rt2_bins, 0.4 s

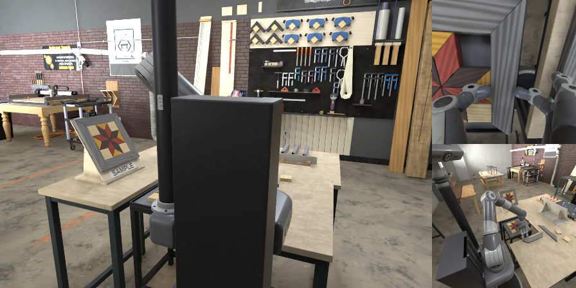R 446 309 24, 0 -4 -100, 0 -100 4, 41, tips 0 -34 158, 30 102 173, 0 30 160, -30 102 173. Base. Camera -599 -188 543, 90 38 -24, 39 -92 1

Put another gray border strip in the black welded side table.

0 128 128 128 128 128 128 180 128 123 129 128 128 128 128 134 130 128 128 128 128 128 128
